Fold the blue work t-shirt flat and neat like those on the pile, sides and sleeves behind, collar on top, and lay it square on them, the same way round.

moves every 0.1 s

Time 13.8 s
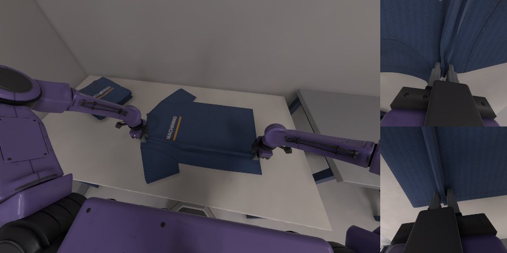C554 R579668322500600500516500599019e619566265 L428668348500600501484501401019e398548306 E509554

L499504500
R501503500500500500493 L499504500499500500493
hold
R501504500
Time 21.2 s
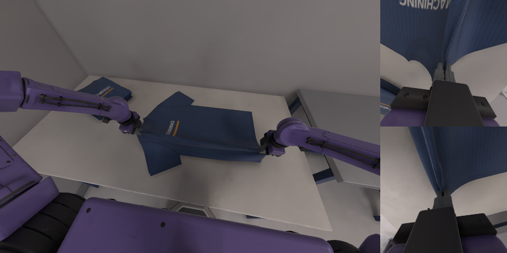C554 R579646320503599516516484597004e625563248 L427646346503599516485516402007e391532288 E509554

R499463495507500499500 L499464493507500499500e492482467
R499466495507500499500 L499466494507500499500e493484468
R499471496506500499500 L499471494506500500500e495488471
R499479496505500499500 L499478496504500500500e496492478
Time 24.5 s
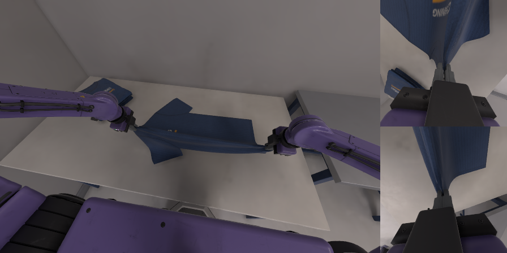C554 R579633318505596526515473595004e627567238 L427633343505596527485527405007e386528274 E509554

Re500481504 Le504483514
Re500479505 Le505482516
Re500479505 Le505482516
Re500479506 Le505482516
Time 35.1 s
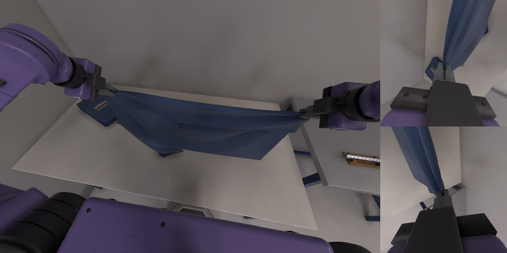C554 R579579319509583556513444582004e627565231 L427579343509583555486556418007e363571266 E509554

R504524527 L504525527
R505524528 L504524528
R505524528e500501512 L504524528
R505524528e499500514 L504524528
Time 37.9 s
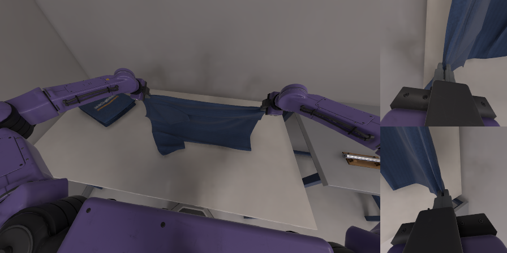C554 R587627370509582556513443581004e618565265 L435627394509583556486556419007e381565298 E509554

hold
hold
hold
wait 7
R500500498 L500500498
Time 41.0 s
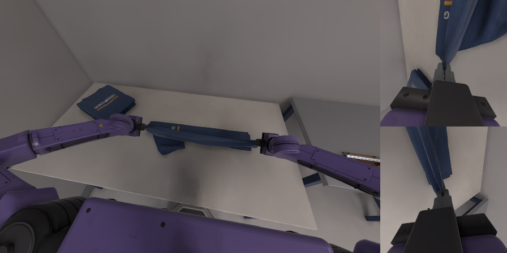C554 R582653334509582556513443581004e627575244 L429653358509583556486556419007e366575277 E509554

R497524476 L496523476
R496524477 L496524476
R497524477 L496524477
R496524477 L496525477
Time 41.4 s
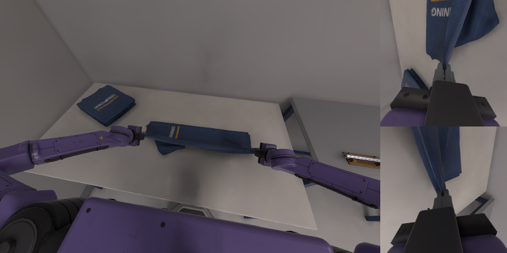C554 R581662326509582556513443581004e627578241 L428662350509583556486556419007e365578273 E509554

R497525477 L496525477
R497526478 L496525478
R497525479 L497525478
R497524480 L497524480
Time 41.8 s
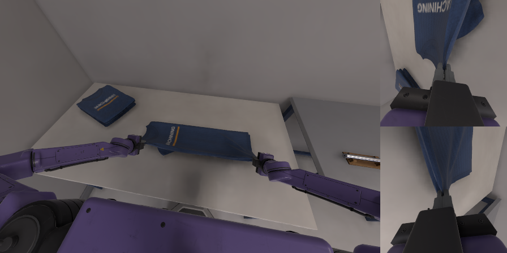C554 R579671318509582556513443581004e627580240 L426671342509583556486556419007e364580271 E509554

R497522482 L497522482
R498519485 L497520485
R498517488e499507501 L497517488
R498514490e499507500 L498514490
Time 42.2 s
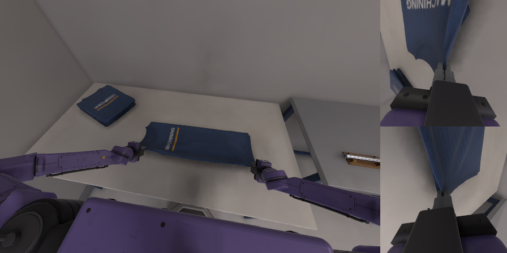C554 R579678313509582556513443581004e627582241 L425678337509583556486557419007e364581271 E509554

R499511492 L499511492e501503501
R500507494 L499507494
R500505496 L499505496
hold
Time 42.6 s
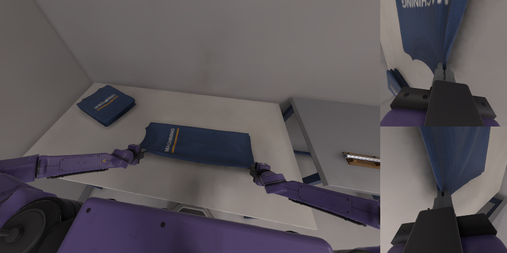C554 R578680311509582556513443581004e627584240 L425680335509583556486556419007e365581271 E509554

hold
L500500500
hold
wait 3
R500503497 L499503497
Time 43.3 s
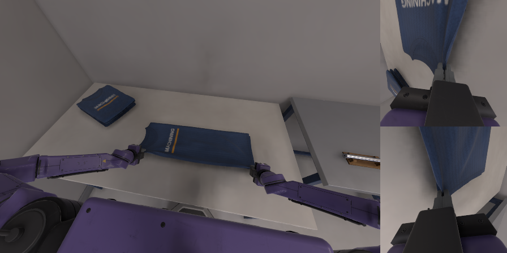C554 R578680311509582556513443581004e627584240 L425680335509583556486556419007e365582271 E509554

R499506495499500500500 L499506494499499500500
R499508493 L499508492498499500500
R499507493498500500500 L499507493
L499504495
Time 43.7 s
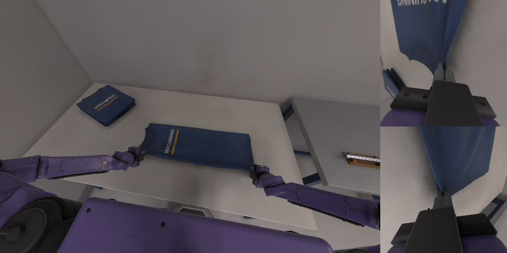C554 R578683309509583555513444582004e627585241 L425683333508584554487555417007e365582272 E509554

R500502497
hold
R500500499 L500500500
hold
R500500500500500500523 L500500500500500500519
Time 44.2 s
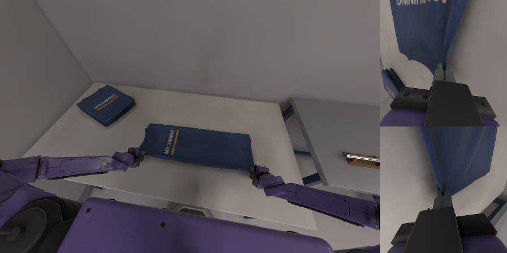C554 R578683309509583554513445582004e627585241 L425683333509584554487555417007e365582272 E509554

R500499500
L500499500
hold
hold
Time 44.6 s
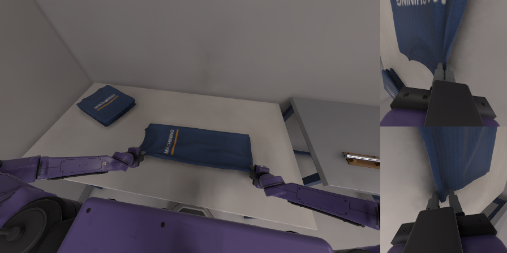C554 R578683309509583554513445583027e627585241 L425683333509584554487555417022e365582272 E509554

hold
R500499499
R500498497499500500500 L499498497499500500500
R499496494498500500500 L499495494497501501500
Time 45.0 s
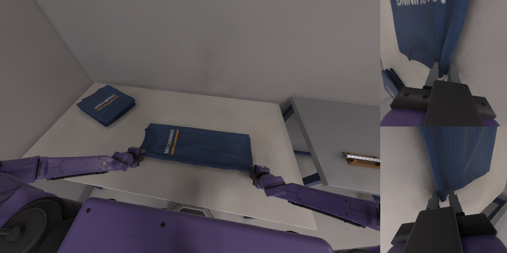C554 R578683308509584554513445583027e627585240 L425683332508584554487554417026e365582271 E509554

R498492490496500501500 L498492489496500501500
R498488486494500501500 L498488486494500501500
R498483485492500501500 L497484485492500501500
R498480484490500501505 L498479484490500502506
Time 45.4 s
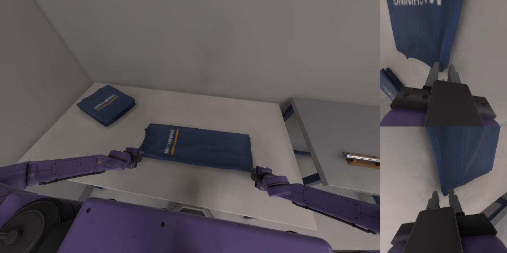C554 R577678303508588547513452587027e627583236 L424678328507588547486548413028e363581265 E509554

R498475486489500502500 L498475486488500502500
R498472488487500502513 L498472488487500502507
R498469492486500502500 L499469492486500502500
R499467496485500502520 L500467496485500502508
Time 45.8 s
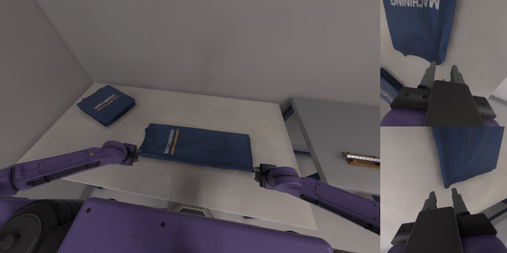C554 R577668300506594533515466593047e628581229 L423668324505594533485533407047e361581257 E509554

R500468500486500502500 L501468500486500502500
R500470504487500502505 L501470504487500502505
R500476506489500502500 L501476505489500502500
R500481506492500501500 L501482506492500502500
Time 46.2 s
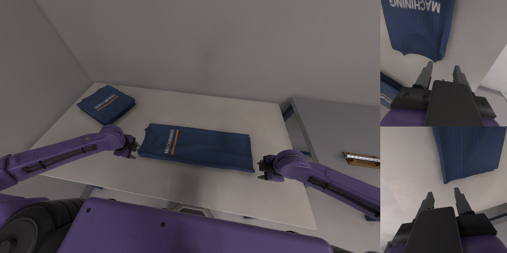C554 R576658300503598519515481597052e628579230 L424658324503598519484519403052e362580260 E509554

R501489504495500501500 L500490504495500501500
hold
L500498500
hold
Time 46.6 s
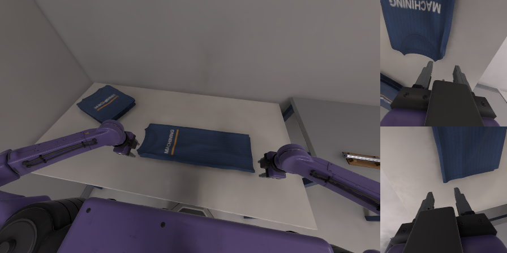C554 R577656301502599516515484597052e628578231 L424656325503599516484516403052e362579262 E509554

hold
B500500501
B501500508
B502500522
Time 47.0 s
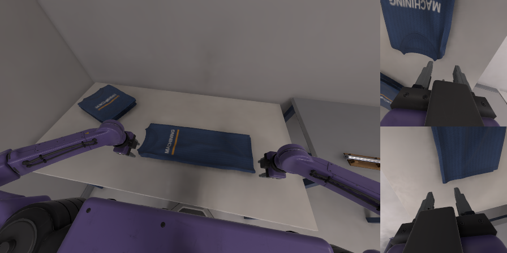C554 R577656301502599516515484597052e628578230 L424656325502599516484516403052e362579263 E509554

R499500500 L499501500 B503500538
R498500501 L498501500 B503500552
B504500563
L498500499 B505500570
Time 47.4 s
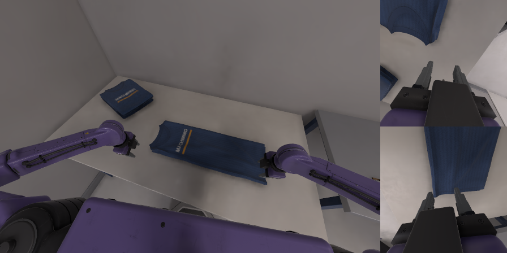C554 R576656301503599516515484597052e628578228 L423656325502599516484516402052e363579265 E509554

B505500573
B505500572
B505500569
B505500561
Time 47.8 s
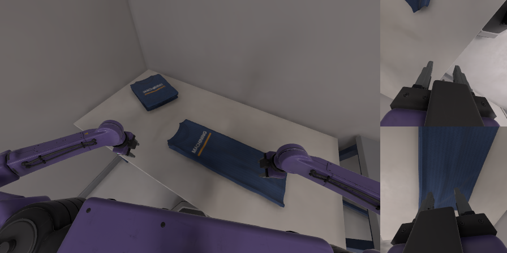C554 R576656301503599516515484597052e628578228 L423656325503599516484516403052e363580264 E509554

B504500550
L501500500 B503500536
B501500521
R501500499
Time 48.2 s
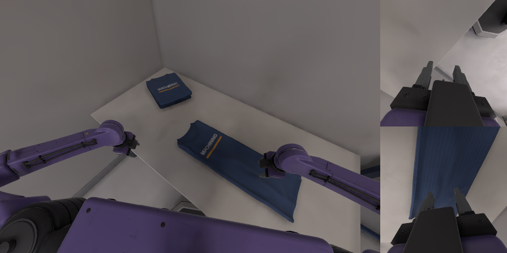C554 R576656301503599516515484597052e628578231 L424656325503599516484516403052e362579262 E509554

L502499500
R501500499
hold
hold
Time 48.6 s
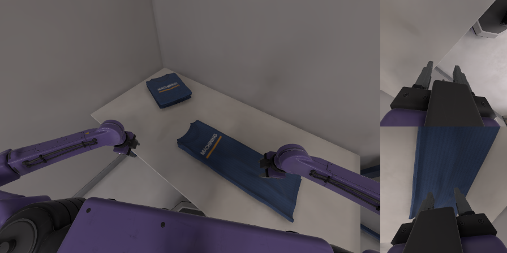C554 R577656301503599516515484597052e628578232 L424656325502599516484516403052e362579262 E509554

hold
hold
E499500
E484500
E457500
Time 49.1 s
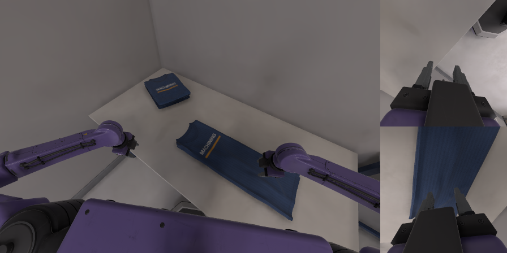C554 R575656304502599516512484598052e628578236 L421656323502599516487516402052e361579259 E507554

E429500
E416500
E426500
E452500
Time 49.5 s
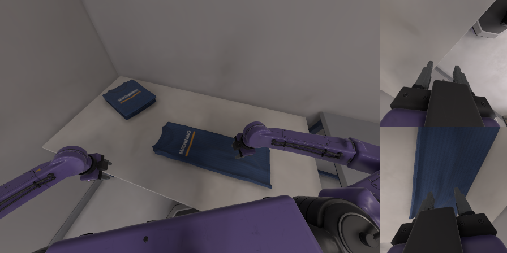C554 R549656325497599516481484597052e621578278 L397656296497599516519516403052e360579216 E489554

hold
hold
hold
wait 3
R499500501500501500500 L502500501
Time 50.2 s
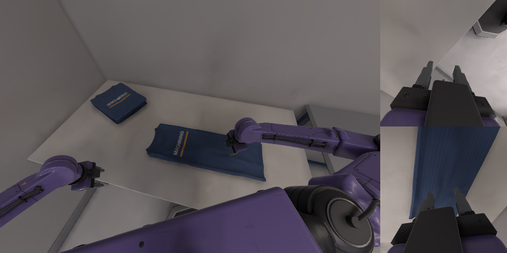C554 R544656328496599516476484596052e618578284 L394656291496599515524516404052e362579209 E486554

R498499503500502500500 L504500502500499500500
R496498507500504500500 L507499505500498500500
R495497510500505500500 L511499508500497500500
R493497514499508501500 L516498511499496499500
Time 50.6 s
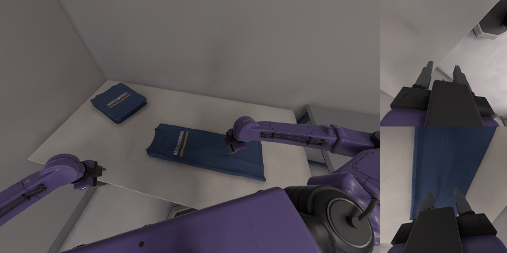C554 R543656330497599516480484597052e617577287 L396656292496599515526516405052e361579212 E486554

R491497517499510501503 L521498513499495499500
R489496520499513501500 L527497516499493499500
R487496522499514501500 L532497518499492499503
R486496524499517501500 L538496520499491499500
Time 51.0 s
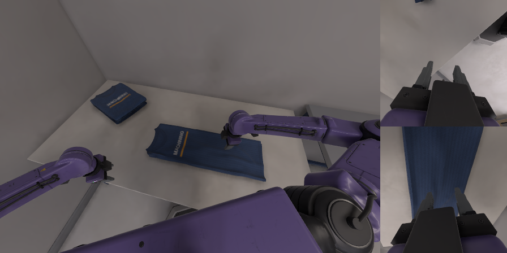C554 R539655337498599515494485599055e613575294 L405655297496599514533514407054e360575225 E486554

R485496526499519502500 L543496522499490499503
R485496527499521502500 L549496522499489499500
R485497526499522502503 L552496522499488498500e518488563
R486499524499522502500e480496522 L555496520499488498500e524491561
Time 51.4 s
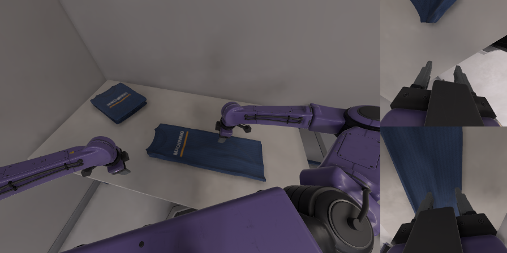C554 R534653346500599514518486597058e606572303 L421654305495599512545513412057e364570247 E486554

R487500522499523502500e480498520 L556497519499488498503e529493559
R488502520499523502500e482500517 L556498517499488498500e532493555
R490502519498523502500 L556498516499488498500e537494552
R491504517498522502500 L556499514499488498500e540495548
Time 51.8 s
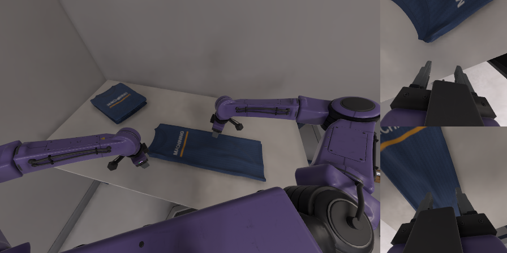C554 R530654353501599512545489589058e599571310 L441653311495599509558510419060e375568268 E486554

R492505515499522502504 L557500513499488498500e542498544
R492506513499522501500 L556501512499488498500e543498539
R493508511499523501500 L555503510499488498504e545501535
R494509510499523502500 L554504509500488498500e546504531
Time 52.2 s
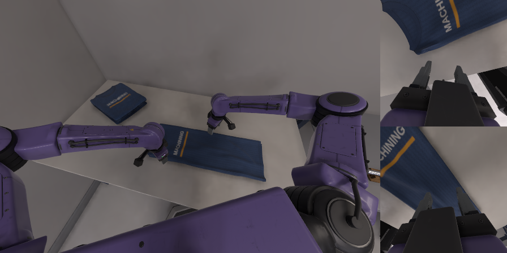C554 R527656358503600509568491573062e593571314 L460653316495600507570508429064e391567283 E486554

R495510509499523502500 L553505508500488498500e546505527
R495511508499523502500 L551507508499488498500e545506523
R496512506498523502504 L550509506499488498500e545509520
R496513505498522502500 L548511506499488498500e542511516
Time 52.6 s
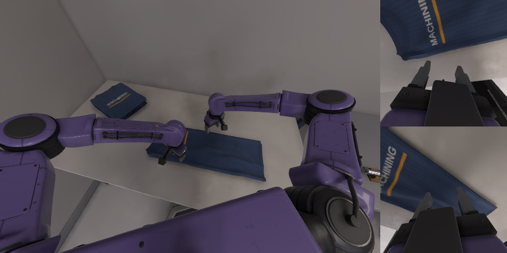C554 R525660361503600507586494551066e589572317 L479656318496600505580506440064e407568292 E486554

R497514505499522501500 L546512504499488498504e541512513
R497516504499522501500 L543515504499488498500e540512510
R498516502499523502500 L541517503499488498500e537513507
R498517502499523502500 L538520502499488498500e535517506
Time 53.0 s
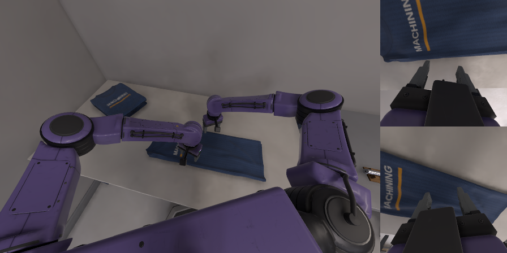C554 R524665363503600504597496526066e586574319 L495661320497600502588504452068e423573296 E486554

R499518501499523502504e496504502 L535521502500488498500e533518503
R499519501498522501500e492506504 L530523501500488498500e529517501
R499520500498521501500 L526524500500488498503e528518500
R499518500499519502500 L521524500499489498500e523518499
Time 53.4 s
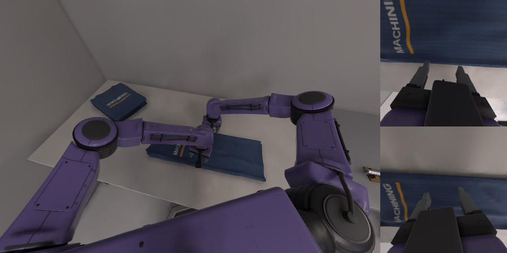C554 R524672363502600501600498498070e583576320 L506668320498600501594502466071e434579297 E486554

R499517500499517502500 L517523500499491499500e520519498
R500514500499514501500 L512521500500493499500
R499512500499511501500 L510519499500494499500
R500510499500507500500 L507516499
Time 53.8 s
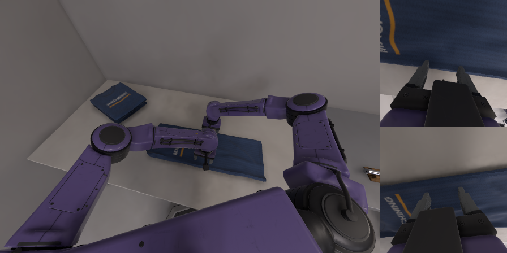C554 R524677363500600500598500480070e581578321 L512676320499600500597501475071e440584296 E486554

R499509499 L505513499
R500506500 L503509499
R500504500 L502506499
hold
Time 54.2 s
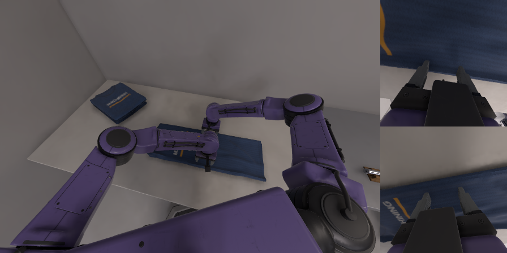C554 R524680363500600500597500477070e581579321 L513680319500600500597500477071e442587295 E486554

hold
hold
L499501500
R500504500 L499504500
R500508500 L500508500
